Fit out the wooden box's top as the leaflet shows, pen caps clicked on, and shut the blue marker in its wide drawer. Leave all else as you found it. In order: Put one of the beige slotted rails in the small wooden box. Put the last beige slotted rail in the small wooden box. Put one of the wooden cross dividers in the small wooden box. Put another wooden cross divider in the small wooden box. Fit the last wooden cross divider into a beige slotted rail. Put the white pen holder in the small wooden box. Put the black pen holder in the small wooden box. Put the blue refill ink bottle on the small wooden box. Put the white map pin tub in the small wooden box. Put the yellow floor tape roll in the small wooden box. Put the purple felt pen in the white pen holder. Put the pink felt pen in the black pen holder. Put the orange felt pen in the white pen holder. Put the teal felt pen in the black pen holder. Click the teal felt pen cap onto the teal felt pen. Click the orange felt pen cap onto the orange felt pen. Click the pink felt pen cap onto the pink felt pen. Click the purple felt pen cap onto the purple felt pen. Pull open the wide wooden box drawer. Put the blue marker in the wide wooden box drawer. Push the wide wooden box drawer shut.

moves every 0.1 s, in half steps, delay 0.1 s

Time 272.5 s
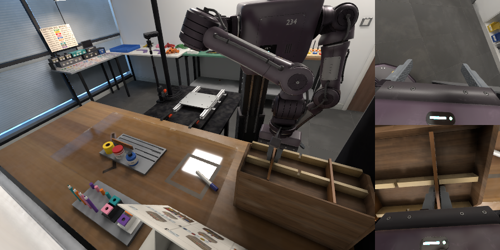C536 R559615356500600500413500550016e503513392 L655709462568572514553464423110e644598428

R500492503e506490500
R500480503
R500456503500502500500
R499430501500504500500
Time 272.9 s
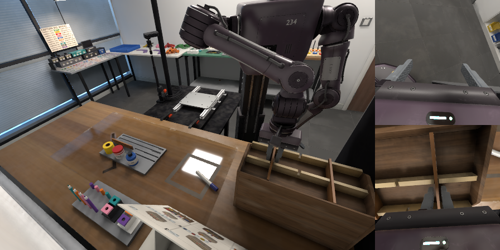C536 R559613356500600500413500549016e503511392 L655709462568572514553464423110e644598428

R476430506501512501503
R437456514501524504500
R407484517501532504500
R394506520501532501500e430504539
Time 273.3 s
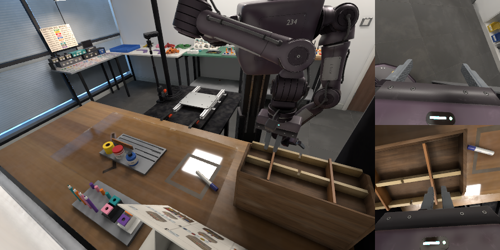C536 R553600357499600500419499558016e497505396 L655709462568572514553464423110e644598428

R392522527501528501503e431508543
R397526529501526504500
R401526530501524504500
R401526533500522503500
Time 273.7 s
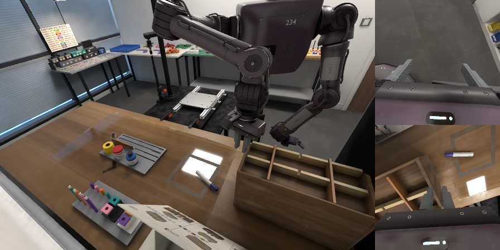C536 R530604361497600502434497575019e481506406 L655709462568572514553464423110e644598428

R402528535500522503500
R400528536501524504500e453516553
R402528538501524504500e459516553
R405526538498522504500e460522557
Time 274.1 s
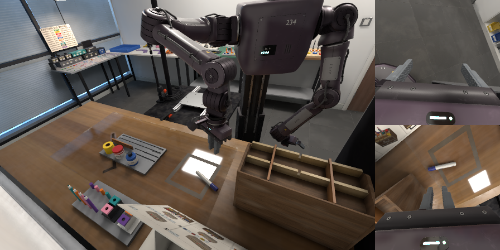C536 R507611369495600503448495586019e468511419 L655709462568572514553464423110e645598428

R404526540498520504500e461522565
R404526543500522503500e469524561
R406524545501522504500e471530561
R406522545501522504500e474536564
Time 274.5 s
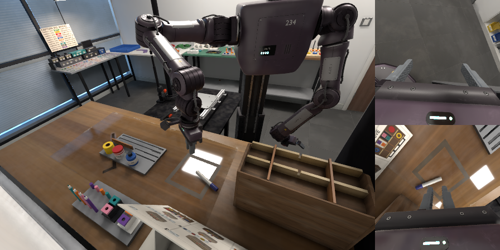C536 R485617377494600504464495593019e459516434 L655709462568572514553464423110e645599428

R407522546498522504500e478538568
R405522550498522504500e482532570
R407520552498522504500e488526562
R410518552498520504500e493522555
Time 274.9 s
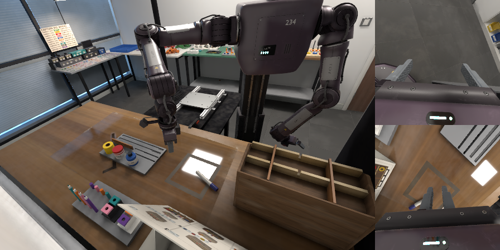C536 R464622387492600505480494598019e454524450 L655709462568572514553464423110e644598428

R410518552500520506500
R409518555500522506500
R411516556498524504500
R411516559498522504500
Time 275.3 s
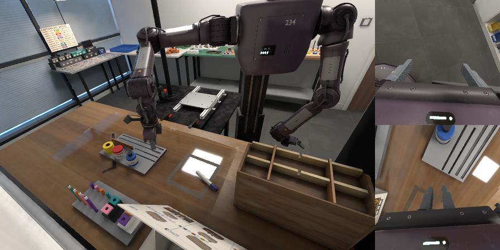C536 R443627399490599506497494600019e453528462 L655709462568572514553464423110e645598428

R412514561498522504500
R413512562498524504500
R415514564498524504500
R416514565500524506500
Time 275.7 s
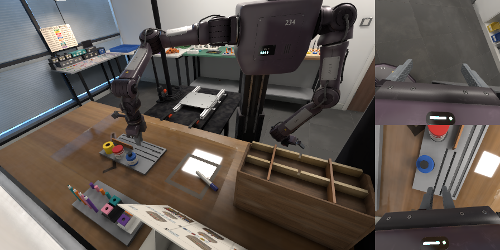C536 R422631412489599507515495599019e454530469 L655709462568572514553464423110e645598428

R417514567498524507500
R417516567497524506500
R423520567497526506500
R433526560498526507500
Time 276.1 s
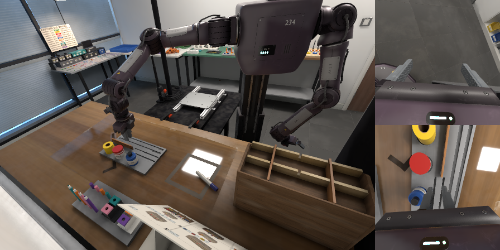C536 R403635426487599508533497594019e454530471 L655709462568572514553464423110e645598428

R451528547500522506500
R473524524498516504500
R491516511497510503500
hold
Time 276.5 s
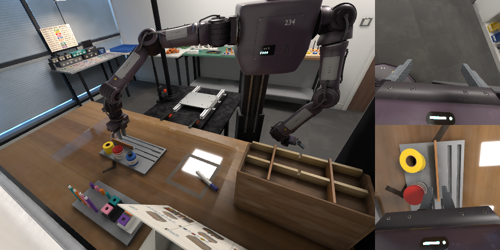C536 R392641436485599509549499587019e453530465 L655709462568572514553464423110e645598428

hold
hold
hold
hold
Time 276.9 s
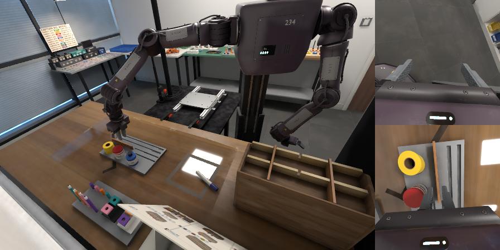C536 R391642436485599508550500587019e453530465 L655709462568572514553464423110e645598428

hold
R506498500
hold
R504496502
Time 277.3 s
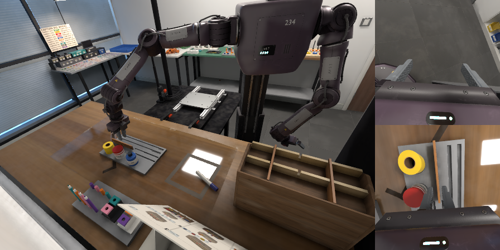C536 R391642436485599508550500587019e453530465 L655709462568572514553464423110e645598428

hold
hold
R500508503
R497520506
R494536508
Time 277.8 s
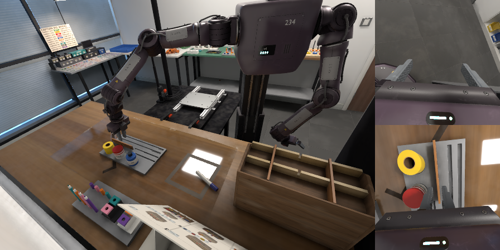C536 R391644436485599508550500587019e453530464 L655709462568572514553464423110e645598428

R493550507e502530452
R494548505
R498540507
R500522503
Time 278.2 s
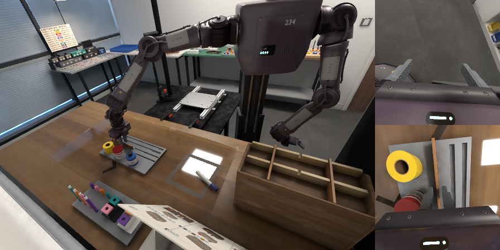C536 R389654437485599509550500587019e454535456 L655709462568572514553464423110e645598428

R501510504
R503504503501500501500
hold
R503496503500500500500
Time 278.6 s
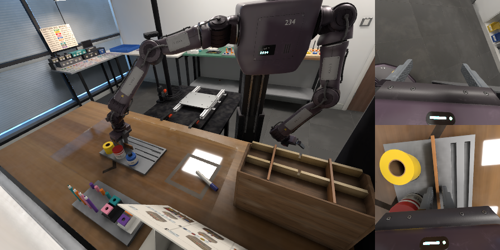C536 R389657437485598509550500587019e455538453 L655709462568572514553464423110e645598428

R501496504500500500481
hold
hold
hold
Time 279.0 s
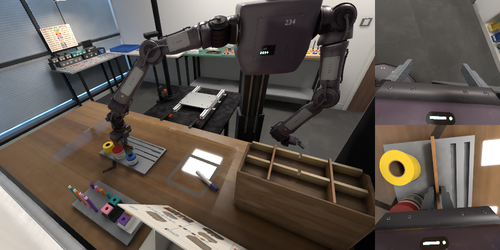C536 R389657438485598509550500587008e455538453 L655709462568572514553464423110e645598428

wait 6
R503496503
hold
hold
R503484503
R503466503e496490522
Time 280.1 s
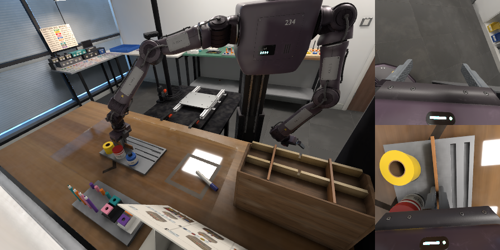C536 R389657438485598509550500587005e455538453 L655709462568572514553464423110e645598428

R504440502
R506420500500498500500
R518416475499488499500
R532426449500478497500
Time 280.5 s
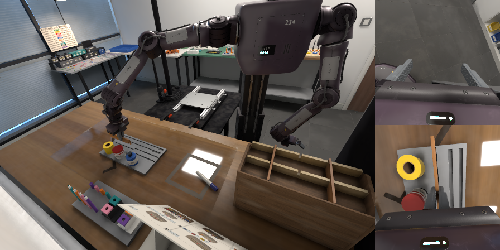C536 R389643437484598508548500587005e453532462 L655709462568572514553464423110e645598428

R546448426502474496500
R557470414502474496500
R564480410500474497500
R568482414500476497500
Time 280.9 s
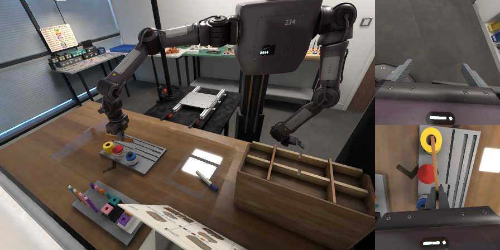C536 R399633420485599506531499595005e453529465 L655709462568572514553464423110e645598428

R572484419497476497500
R575484422497478497500
R577482427499478499500
R580482428500478500500
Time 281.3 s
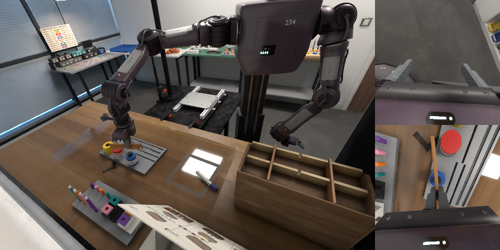C536 R415630402486599503513499599005e453529462 L655709462568572514553464423110e645598428

R581484429500478497500
R584482432500478497500
R587480435499478499500e502496458
R588478439499478499500e504494456
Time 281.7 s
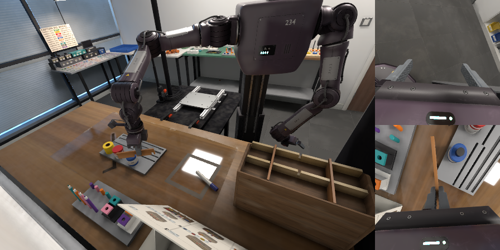C536 R433626386487599500496499600005e454530455 L655709462568572514553464423110e645598428

R591476445500478500500e505492455
R593476448500478500500
R595474450499478499500
R596474454499478499500
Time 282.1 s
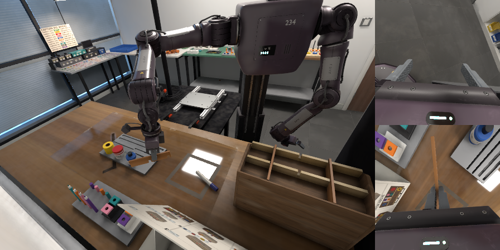C536 R453621374488599498479499598005e455528445 L655709462568572514553464423110e645598428

R598474460500478500500
R598472462500478500500
R599470467500478500500
R604470468497478500500e525474445
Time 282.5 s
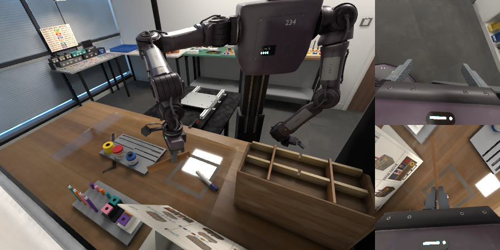C536 R474616364488599495462500593005e458528435 L655709462568572514553464423110e645598428

R603470474497480500500e531460439
R603468477500480500500e537450437
R603468480500478500500e541450441
R603468483499478501500e547448444
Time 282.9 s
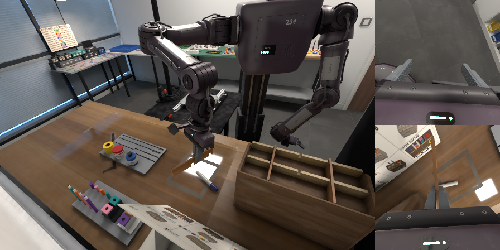C536 R497609358489599493448501585005e464520422 L655709462568572514553464423110e644598428

R604468487499480501500e555446445
R605466488499480501500e557458446
R607470493500478500500e561464451
R605474497500478500500e566462454
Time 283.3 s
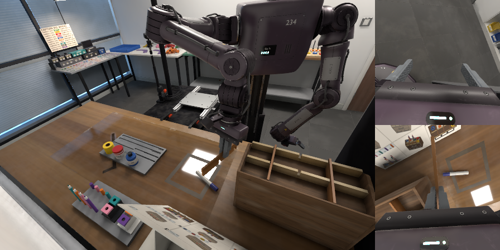C536 R520603355489599490435501576005e476509410 L655709462568572514553464423110e645598428

R606474498499480501500e569470457
R608476500499480501500e570480458
R608482500499478501500e578478461
R606490498499478501500e585474466
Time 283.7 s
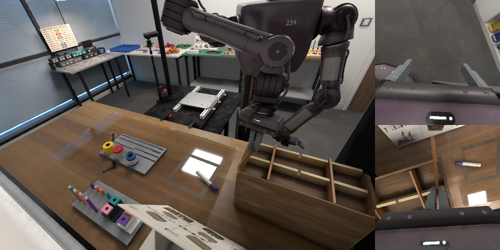C536 R543598354490599488423500564005e491502401 L655709462568572514553464423110e645599428

R598504495499480501500e584490467
R585514493499480501500e571506471
R558518493499486501500e551514478
R530518494499492499500e529514487
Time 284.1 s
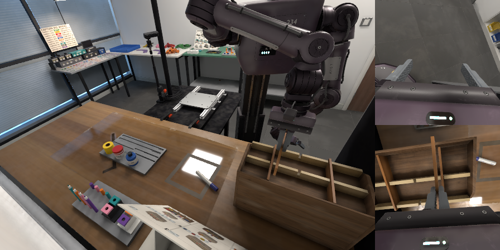C536 R564599352491599486414499551005e509500394 L655709462568572514553464423110e645598428

R509510498499496499500
hold
hold
R500498503
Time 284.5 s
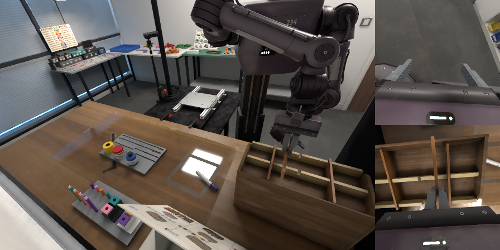C536 R566601351491598485413500549005e513501392 L655709462568572514553464423110e645598428

hold
R507500499
R512502495
R523504490
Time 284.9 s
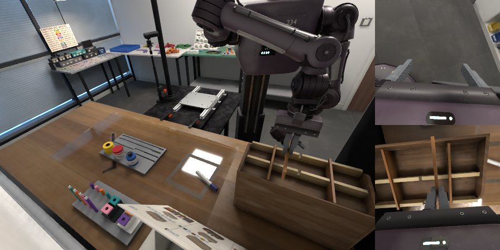C536 R567601351491598485413500549005e513502392 L655709462568572514553464423110e645598428

R532504485
R533506483
R532508485
R525514489
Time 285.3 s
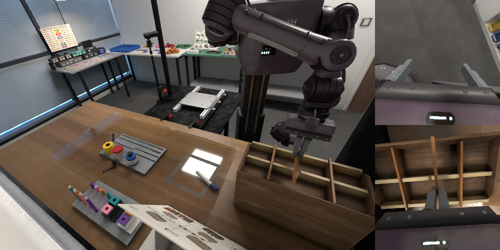C536 R574603347491598485413500549005e520504390 L655709462568572514553464423110e645598428

R516516494
R506514497499502499500
R500508503
R497502503
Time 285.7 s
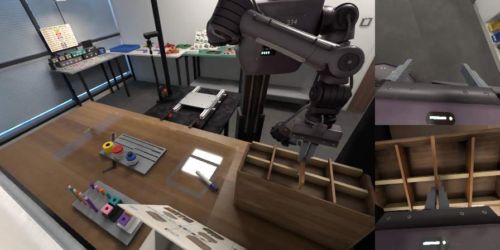C536 R577606345491598485413500550005e525507389 L655709462568572514553464423110e645598428

hold
hold
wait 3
R496500504
hold
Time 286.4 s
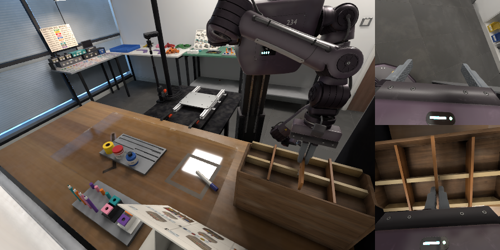C536 R577607345491598485413500550005e524507389 L655709462568572514553464423110e645598428

R497500503
hold
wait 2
R500500503
R500502503
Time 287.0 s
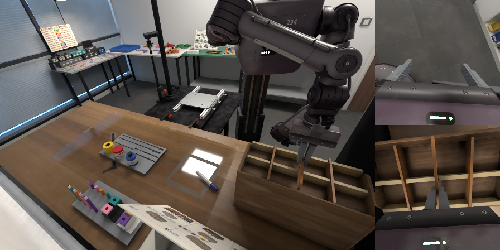C536 R577607345491598485414500550005e524507389 L655709462568572514553464423110e645598428

R499506501
R499510501
R500510503
R500510503
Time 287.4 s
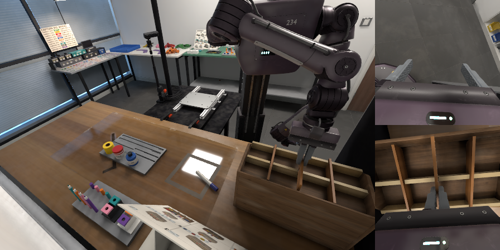C536 R577609345491598485413500550005e524508389 L655709462568572514553464423110e645598428

R500510503
R500510503
R499510501
R499510501
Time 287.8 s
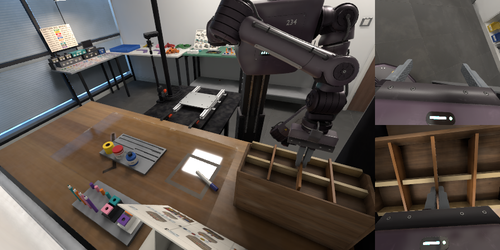C536 R577611345491598485413500550005e525509388 L655709462568572514553464423110e645598428

R500514503
R500500500
R499500501
hold
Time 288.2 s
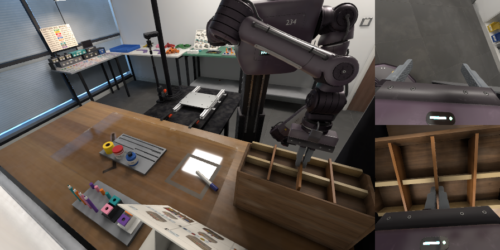C536 R577611345491598485413500550005e525510388 L655709462568572514553464423110e644598428

hold
hold
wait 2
R501496504
R501492504
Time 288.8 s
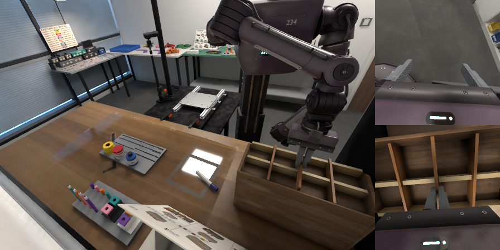C536 R576611345492599485413500550005e525510388 L655709462568572514553464423110e645598428

hold
R501496504500500500500
R501502504
R501504504
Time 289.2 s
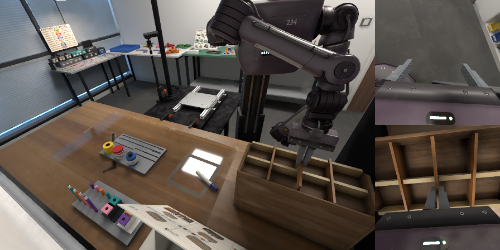C536 R577610345491598485413500550005e525509388 L655709462568572514553464423110e645598428

R500506503
R500508503
R500510503
R499516501500500500500
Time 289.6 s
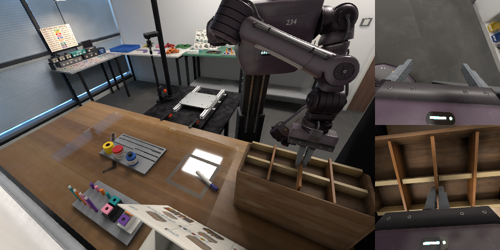C536 R577611346491598485413500550005e525510388 L655709462568572514553464423110e645598428

R500500503
hold
hold
hold
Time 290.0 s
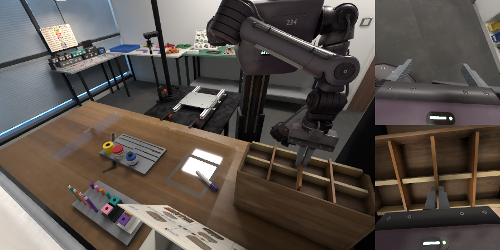C536 R577611346491598485413499550005e525510388 L655709462568572514553464423110e644598428

hold
hold
R500498503
R500494503
